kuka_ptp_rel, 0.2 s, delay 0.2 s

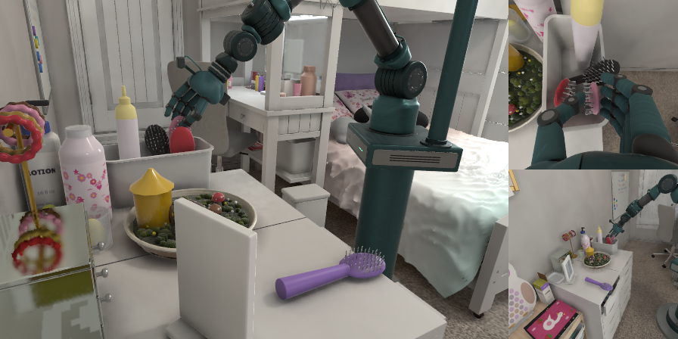R joints -30 40 96 8 6 85, 696 337 184, 60 19 -78, 47 -87 16, 23, tips 0 -22 144, 35 19 147, 12 19 147, -12 20 147, -35 19 147. Camera 471 1233 384, 3 -94 -35, -100 -4 3

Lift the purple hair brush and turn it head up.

PTP_REL {A1 -0.82, A2 -1.78, A3 0.76, A4 0.08, A5 0.70, A6 -2.96}
GRIP(37.3)
SET_thumb({thumb_x 0.0, thumb_y -7.2, thumb_z 0.0})
SET_index({index_x 0.0, index_y 7.2, index_z 0.0})
SET_middle({middle_x 0.0, middle_y 7.3, middle_z 0.0})
SET_ring({ring_x 0.0, ring_y 7.0, ring_z 0.0})
SET_little({little_x 0.0, little_y 7.3, little_z 0.0})
